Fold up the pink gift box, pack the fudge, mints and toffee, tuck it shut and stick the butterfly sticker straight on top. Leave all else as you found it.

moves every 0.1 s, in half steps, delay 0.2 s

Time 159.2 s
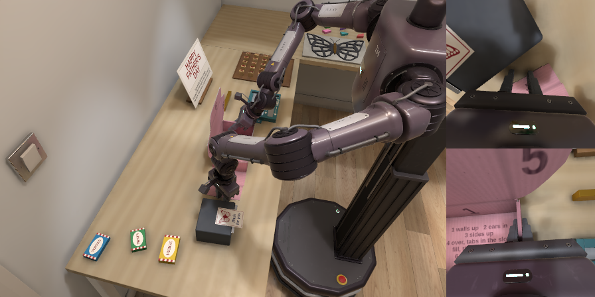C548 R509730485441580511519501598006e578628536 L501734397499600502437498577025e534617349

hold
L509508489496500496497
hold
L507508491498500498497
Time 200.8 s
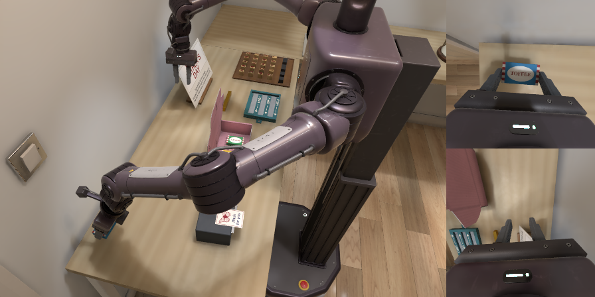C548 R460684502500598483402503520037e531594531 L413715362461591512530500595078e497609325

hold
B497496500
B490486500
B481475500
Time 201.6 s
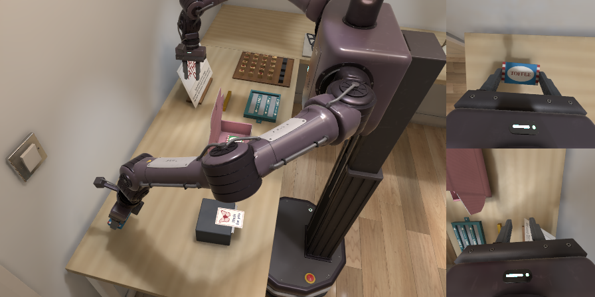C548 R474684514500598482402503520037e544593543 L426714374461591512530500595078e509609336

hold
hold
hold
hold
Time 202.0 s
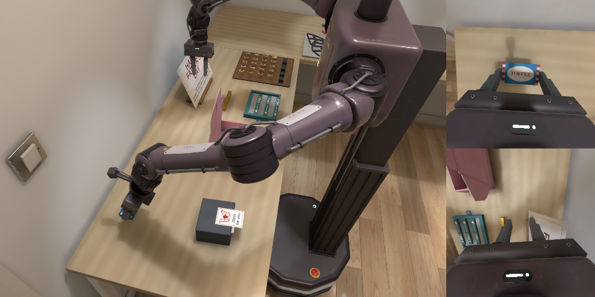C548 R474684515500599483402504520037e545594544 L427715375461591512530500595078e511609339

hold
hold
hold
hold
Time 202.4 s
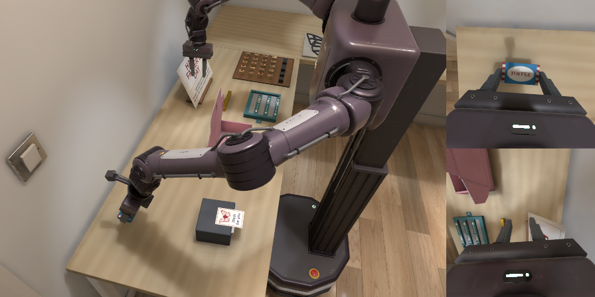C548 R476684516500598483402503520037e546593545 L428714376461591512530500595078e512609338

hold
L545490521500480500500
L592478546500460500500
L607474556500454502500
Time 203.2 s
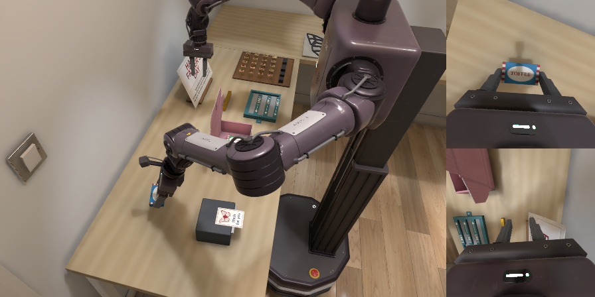C548 R476684516500598483402503520037e546593545 L454709389459591496489499599078e514607335

L607480554498452500500e457510567
L607478554500454498500e454492586
L607478556500454498500e449466615
L607478554498452500500e457448634
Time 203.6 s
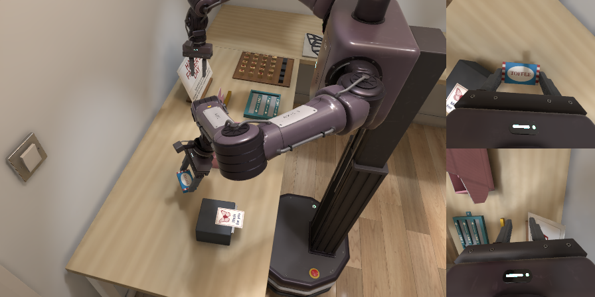C548 R475684516500598483402503520037e546594545 L477705401463591483455499589078e506607348

Re493500495 L607480552498452500500e470444640
L601486553500454498500e488452636
L593490556498454498500e504460634
L576498564498454498500e513470627
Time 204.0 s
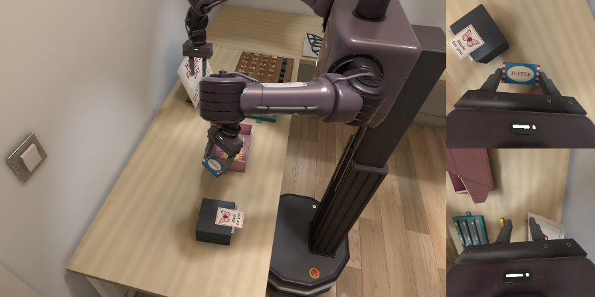C548 R475684516500598483402503520037e545594545 L501701415473591470424499565078e500596377

L557512572500456498500e524478620
L534526581500458500500e531488613
L514536585500462500500e532514599
L501538580502468498500e525538574
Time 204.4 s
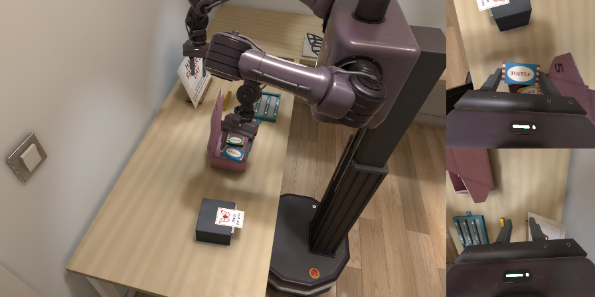C548 R475684516500598483402503520037e546594545 L511704429483591463408500540078e505591404

L494536569502474500500
L494528549502480500500
L496518531502488500500e508536519
L498508514
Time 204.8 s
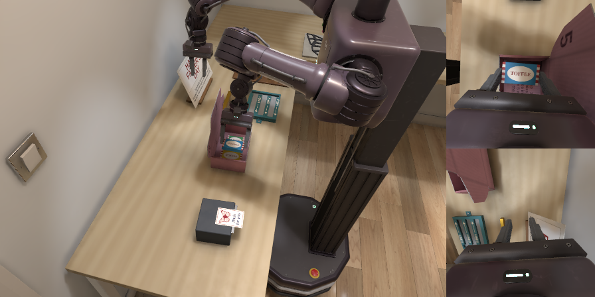C548 R475684516500598483402503520037e545593545 L510712445492591460402500520078e509600417

hold
L502498498500500502500
hold
L502498498500500500500
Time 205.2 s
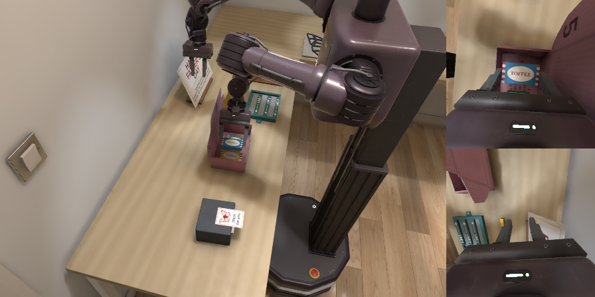C548 R475684516500598483402503520037e545593545 L510713447493591460402500518078e510602418

L502504496
L500534496
L500562496
L502560496
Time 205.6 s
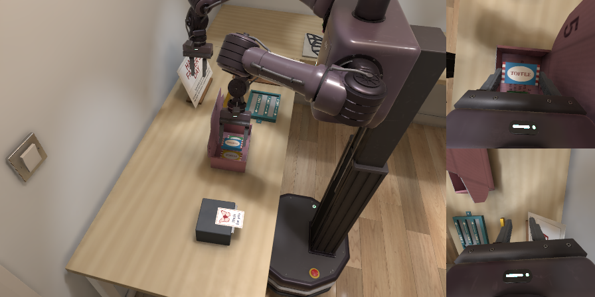C548 R475684516500598483402503520037e545593545 L510716447493591460402500518078e510605419

L502544498500500500509
L502522498
hold
hold
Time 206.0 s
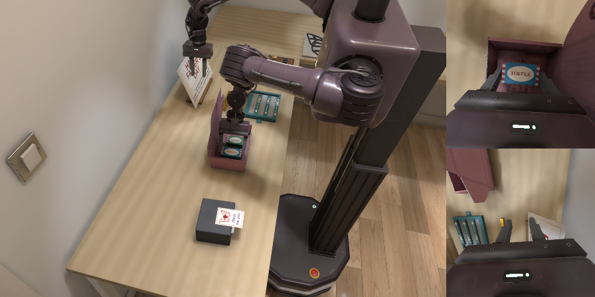C548 R475684516500598483402503520037e545593545 L510726447493591460402500518078e512612421

hold
hold
L500492496500502500500
L499454492502508500500
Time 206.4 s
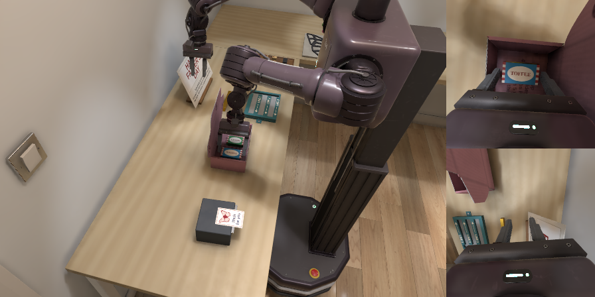C548 R475684516500598483402503520037e545593545 L510726447493591460402500518087e512612421

L496414486502516500497
L489414473502532498500
L483436462501548494500
L481450458501556494500
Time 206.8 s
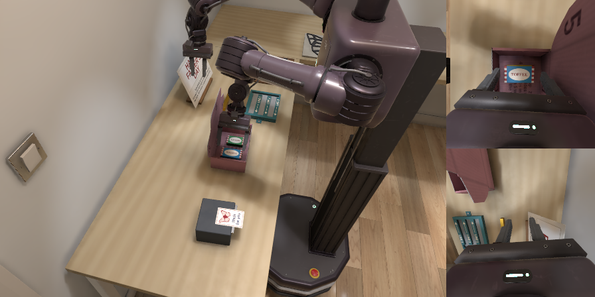C548 R475684516500598482402503520037e545593545 L508712444488592463405501532087e508600415

L479452458503560494500
L479454456503562494497
L481454456504562496500
L481454456504560496497
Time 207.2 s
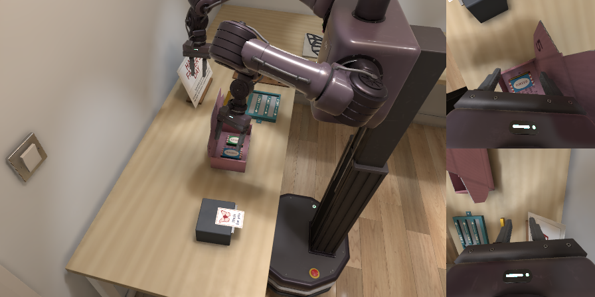C548 R475684516500598482402503520037e545593545 L503700434476594474434504575081e505586403

L483454458503560494500
L483454458503562494497e506462399
L483454458503562494500e508480376
L483456458503560494497e510504364
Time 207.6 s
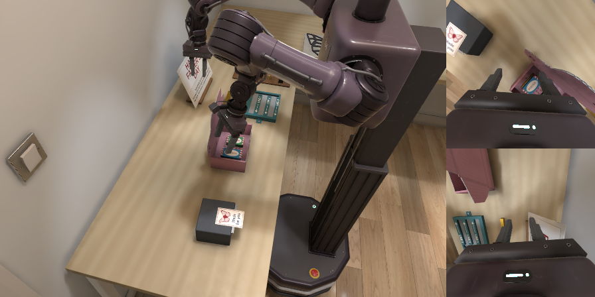C548 R475684516500598482402503520037e545594545 L499691426472595488469503595075e506574383

L481458460503562494500e520516361
L477464460501562494497e527532368
L472472463502562496500e533540383
L464486468500562496497e531542406
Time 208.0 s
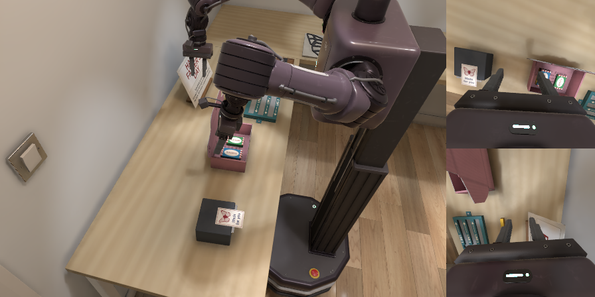C548 R475684516500598483402503520037e546594545 L494682417474597503516501599069e511577353

L457496473500562496500e525542437
L447506478500562496497e517532458
L441514481498562496500e504532479
L439520481498564498497e494526499
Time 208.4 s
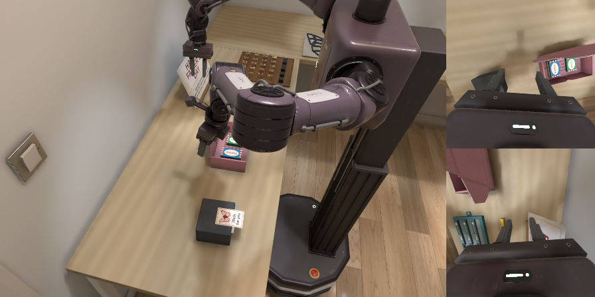C548 R475684516500598483402503520037e545594545 L482682411483597514564500577063e517585336

L441522481498564498500e487514512
L442520483498562498497e481504524
L440520483498562498500e474506535
L439520481498562498497e470520538
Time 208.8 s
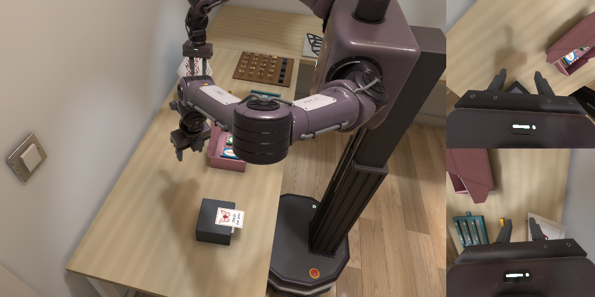C548 R475684516500598483402503520037e546594545 L470686407492598518590499544057e515588337

L441520481498562498500e467526544
L448518482498556498497e468514552
L456514485498546498500e470508556
L469510490498532498497e477514543
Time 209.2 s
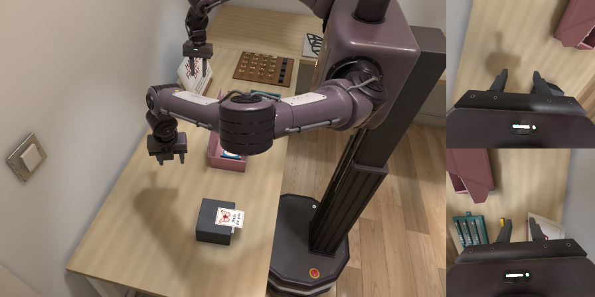C548 R475684516500598483402503520037e546594545 L457691403503598518600497500051e509592346

L483506492500522500500e484514532
L493502495500512500497e492510515
hold
L502498500500498502497
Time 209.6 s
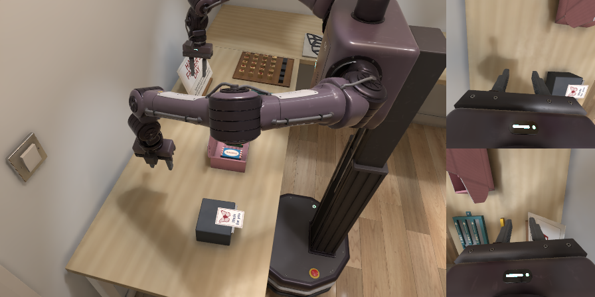C548 R475684516500598483402503520037e546594545 L452693401507598517598496481045e506594351

hold
L504498500500500500497
hold
L502498500500500500497 B499500500
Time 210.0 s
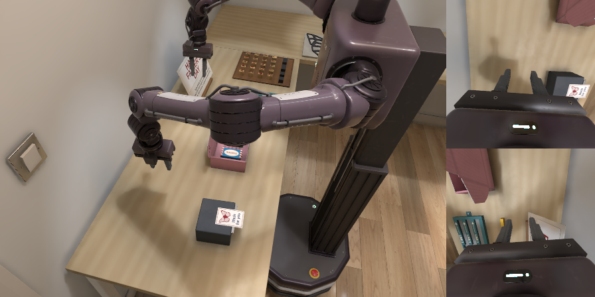C548 R475684516500598483402503520037e546594545 L452693401506598517598497482039e506594351

B491497500
B477494500
B463490500
B453488499
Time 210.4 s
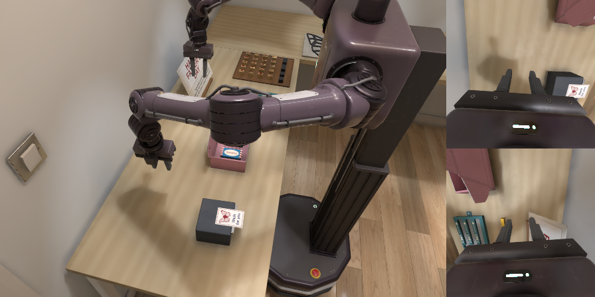C548 R480685516501598483402504520037e550594545 L457694402507598517598496482036e511594351

B450486499
B454488499
B464491500
B479494500
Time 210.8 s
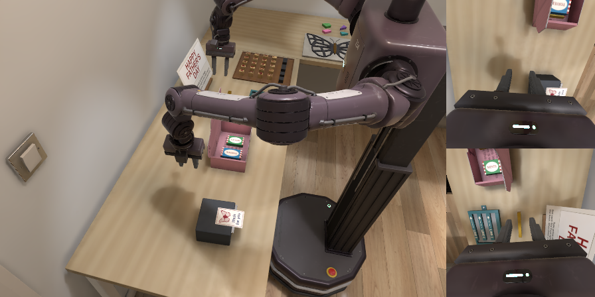C548 R503683518499598483402503520037e573593547 L479691403506598517598497482036e532594352

hold
hold
hold
hold
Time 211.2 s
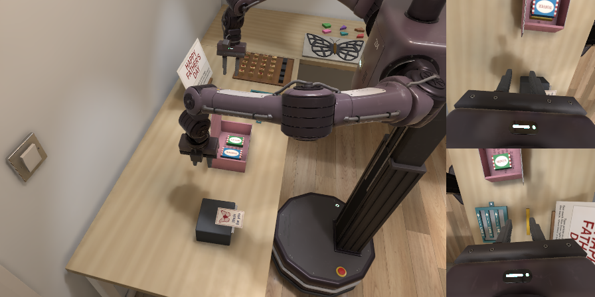C548 R507684518500598483402504520037e577594546 L483693404507598517598496482036e537594355

hold
hold
L504498500
hold
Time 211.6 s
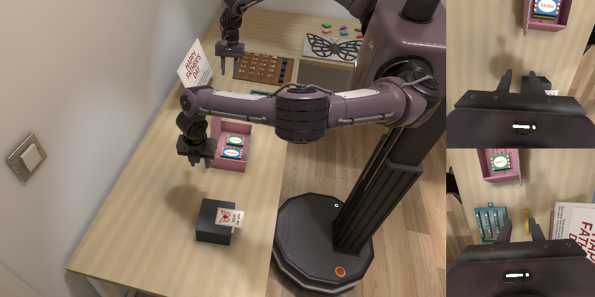C548 R508684518500598483402503520037e578594548 L484692404506598517598497482036e537594353

hold
hold
R494522462500498502504 L514504537500500502505
R484544427500498504509 L525512576500500504508
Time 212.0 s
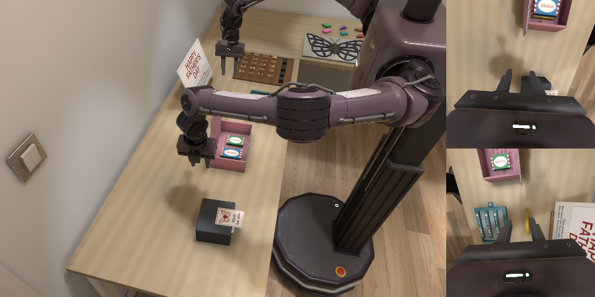C548 R507684518500598483402504520037e577594547 L483693404507598517598496482036e537594354

R480552416500496504500 L526516586500500504500
R479546422 L521514580500498504500
R486528433500498502492 L516508565500498502493
R492510447 L514500549
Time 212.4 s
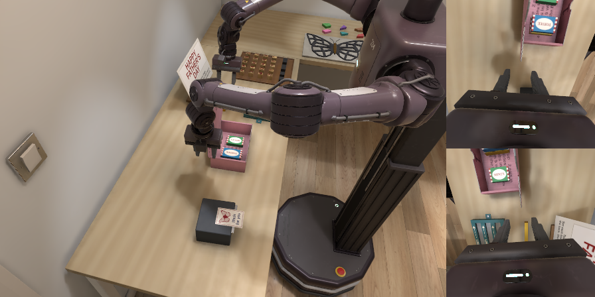C548 R502696500498599483402502518046e569599539 L488697423504598517598499482044e534596361

R498502464 L512498531
R499500478 L508498519
R501500490 L503498510
R502500496
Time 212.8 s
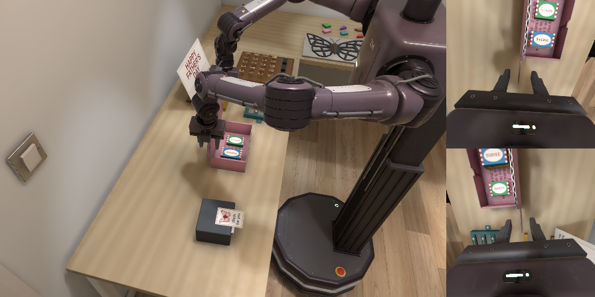C548 R501696493498599483402501517038e566601535 L489697429504598517598499482038e533597365

hold
hold
hold
hold
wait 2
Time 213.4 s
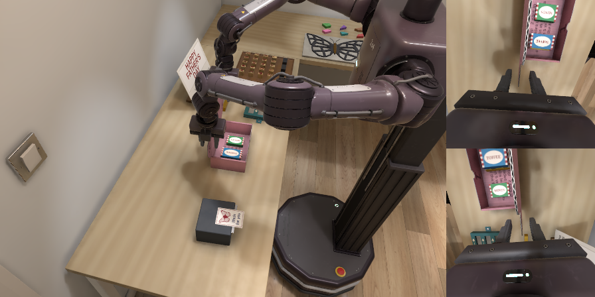C548 R500697492498599483402501518038e566601535 L489697430504598517598499483037e533597366

hold
R504498500
hold
hold
R504498500500502500482 L502498500500502500482
R506498501500502500476 L502498502500502500476
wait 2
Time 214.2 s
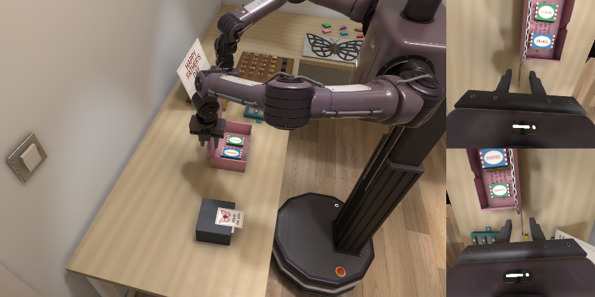C548 R501696493498599483402501519038e566601535 L489696430504598517598499482037e533597366

hold
hold
hold
R502498498500500500486 L502500500500500500486
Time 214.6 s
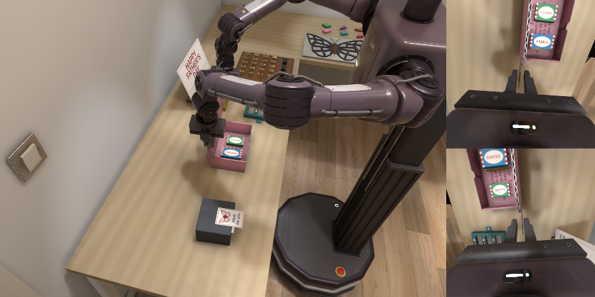C548 R501696493498599483402501518014e566601535 L489696430504598517598499482013e533597366

hold
hold
hold
R504498500500502502500
R506498499500510502500 L506498497498492500500
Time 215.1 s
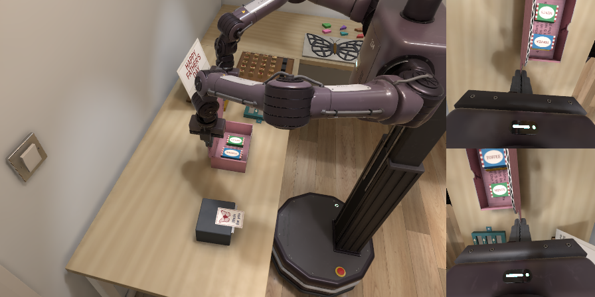C548 R501696492498599483402501518001e566601535 L489697430504598517598499482001e533597366

R508498499502520502500 L508498497496480500500
R510498497506532499500 L512500497494468501500
R512498497508542497500 L516500498492458499500
R516500496510548497500 L518498500490450499500
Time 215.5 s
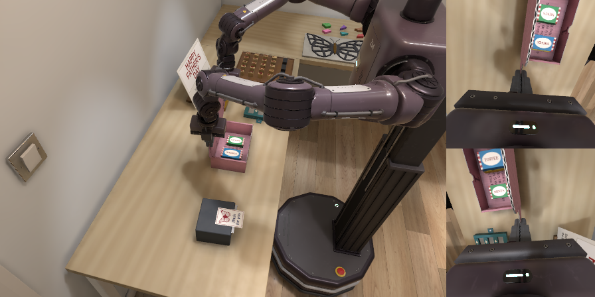C548 R502696492496599484406501533001e567602537 L490697430501599516600500496001e533598364

R517500494510552497500 L518500502490448499500
R517500492511554495500 L519500504490446497500
R515500490511554493500 L519500504488446497500
R515502488511554495500 L519500506490446497500
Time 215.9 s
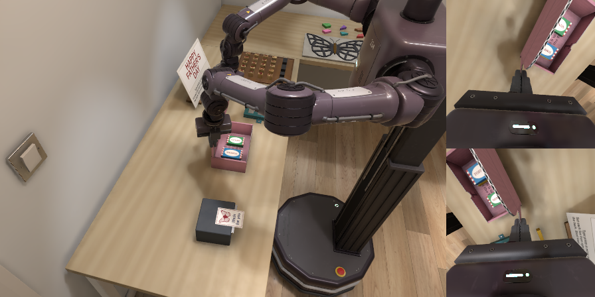C548 R505696491493599489422502562001e568604538 L493696430497599512596499530001e533600363

R517502488512556497500e481494474 L521502508492446499500e495508523
R518502486510554497500e481486474 L523502507492446501500e495506525
R518504486510554499500e483496476 L525504507492446501500
R520506484508552501500 L525508509496448504500
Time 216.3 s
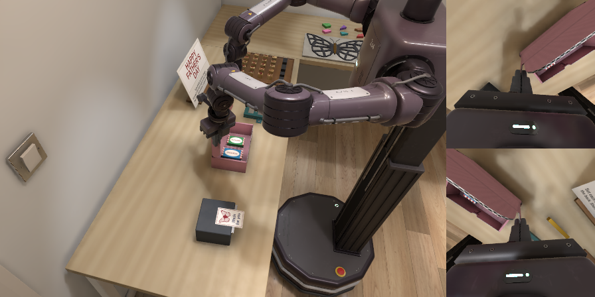C548 R507696488492600496459501591001e567603536 L496696431494600506571500570001e533601365

R522510483507550505500 L527510509499450508500
R522512483505546509500 L529514509501454510500
R524516485501544512500 L529516507503458512500
R526520485500538514500 L531520506508462515500
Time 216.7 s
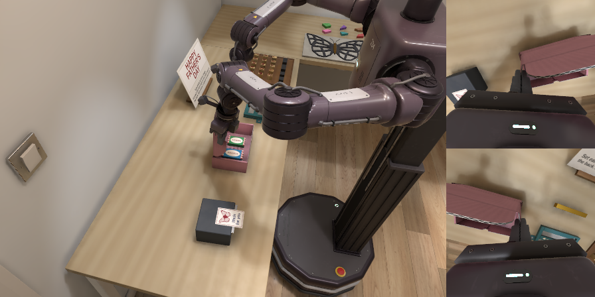C548 R510697485485599500493499600001e567606537 L500697433486599504543502590001e533604364

R529524487500530518500 L531524504510468517500
R527528491500520520500 L530528501508480519500
R525530493501512522500 L528532499509490523500
R526536495503504528500e513534509 L526536497509496529500
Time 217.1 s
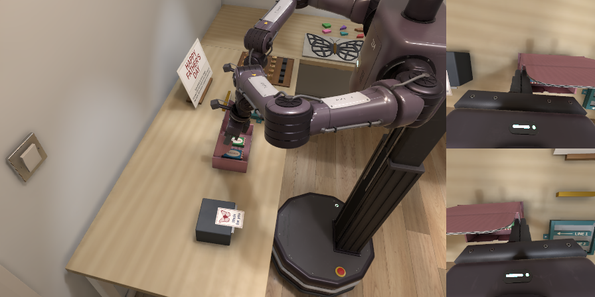C548 R514699482467594505520501598001e570609540 L505699435469595506517499599001e533608361

R526542495506500534500e513538509 L526542497508500533500
R524544495508500535500 L524546497508502537500
R520544496508500533500 L522546497508502537500e499524512
R517540494505498530500 L518542498506502532500
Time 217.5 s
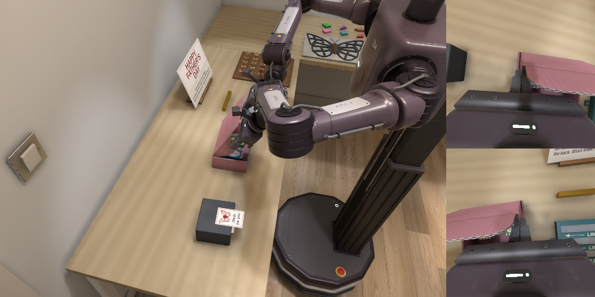C548 R520705481438578511523504597001e572617542 L511705434439579511514497599001e535615360

R512534497505498524500 L514536498505502526500
R508526497506500515500 L510528499504502516500
R504520500503500508500 L506520499503502508500
L504514500502502502500
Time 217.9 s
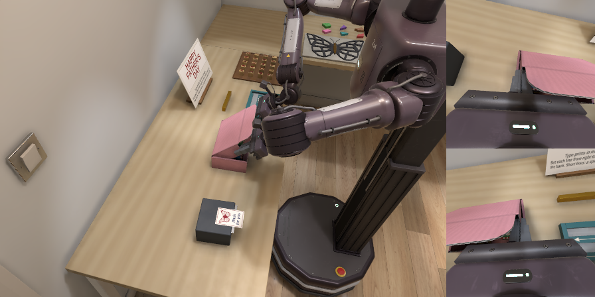C548 R522711480423562514522505598001e566614534 L513711433423562514515496599001e533616368

R502508500502500496500 L502510500
hold
hold
L500500500500500500500
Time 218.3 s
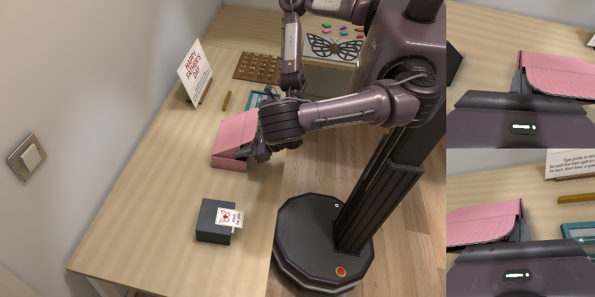C548 R523712480420558515522505598001e564614531 L513712433420558515515496599001e532615371

hold
hold
hold
hold
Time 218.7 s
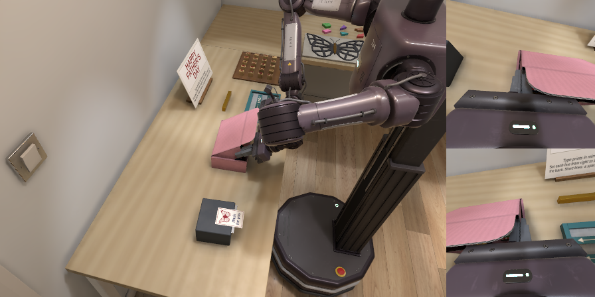C548 R522712480420558515522505598001e564614532 L513712433420558515515496599001e532615371

L502498500
hold
hold
hold
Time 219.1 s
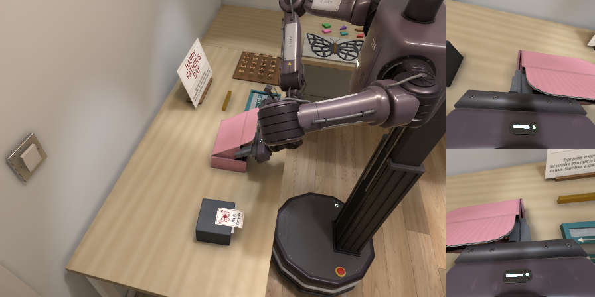C548 R522712480420558515522505598001e564614532 L513712433420559515515496599001e532615370

hold
L500500500500500500523
hold
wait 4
L502498500
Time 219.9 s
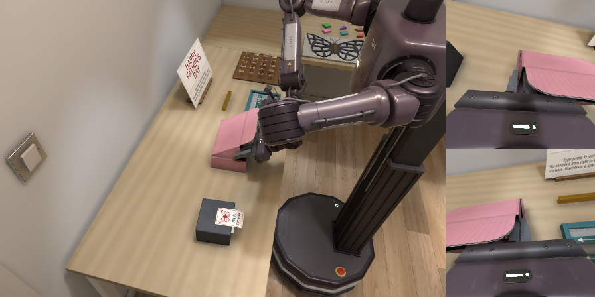C548 R522712480420558515522505598001e564614532 L513712433420559515515496599023e532615370

hold
L508498499500500498500
L518494498500502496500
L528488495
L532480494
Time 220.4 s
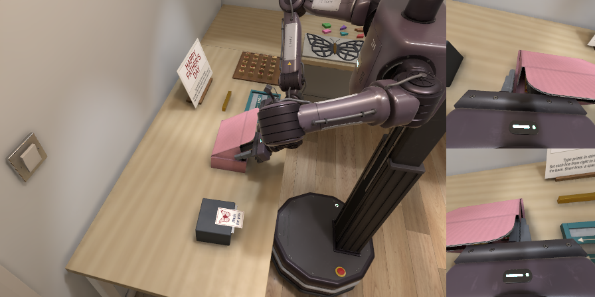C548 R522712480420558515522505598001e564614532 L514712433421559515515496599024e532616369

L534476494
L533474492
L523474475500500498500
L498476444499500494500
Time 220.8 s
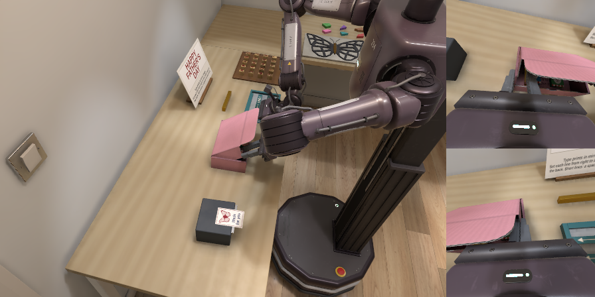C548 R522712480420558515522505598001e564614532 L521708432422560515516496599024e534619362

L470480431496500484500
L448484452493500471500
L439486475489502459497e538486413
L430486486486502451500e528506442
